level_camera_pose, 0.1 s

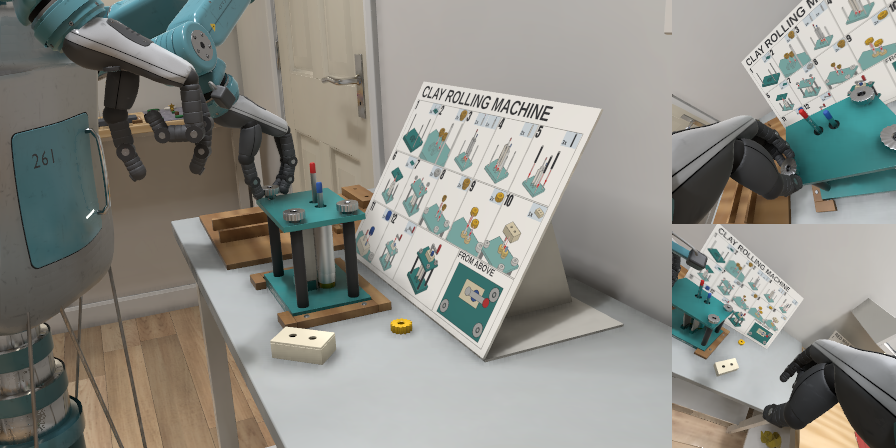R -170 130 661, 0 100 0, 100 0 8, 24, tips 15 19 125, 15 74 125, 6 43 74. L -113 240 994, 0 100 0, -73 0 -68, 22, tips 15 -27 125, 24 -65 126, 7 -64 126. Base. Camera 393, -2 29 96, 100 8 0
R458532415500600500600500508024t500500500i500500500m500500500 L472560499500600500427500432022t500500500i500500500m500500500 B500500500

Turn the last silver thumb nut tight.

R457532415500600500600500508025m500501500 L472560498500600500408500462007t500500499i500507499m500500499
